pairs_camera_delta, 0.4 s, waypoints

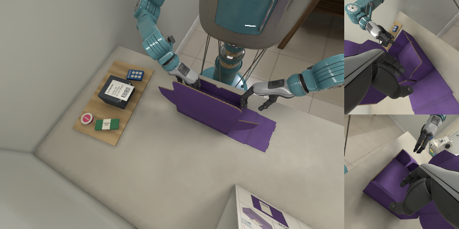R 68 -115 645, 10 36 93, 86 43 -26, 32, tips 15 15 124, 15 79 125, 6 44 70. L 296 -34 563, -1 57 82, 93 31 -20, 38, tips 15 -20 125, 20 -73 126, 4 -73 125. Base. Camera 657, -10 -37 -93

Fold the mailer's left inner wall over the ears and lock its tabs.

R: position x=+54 y=+32 z=-16 rotation rx=+0.2 ry=+0.0 rz=-0.1 grip=+2 thumb thumb_x=+0 thumb_y=-2 thumb_z=+0 index index_x=+0 index_y=+1 index_z=+0 middle middle_x=+0 middle_y=+0 middle_z=+4 | L: position x=+30 y=+21 z=-23 rotation rx=+5.9 ry=-3.4 rz=-10.6 grip=+4 thumb thumb_x=+0 thumb_y=+2 thumb_z=+0 index index_x=+1 index_y=-2 index_z=+0 middle middle_x=+1 middle_y=-3 middle_z=+0 | base forward=+0 left=+0 turn_left=+0.0
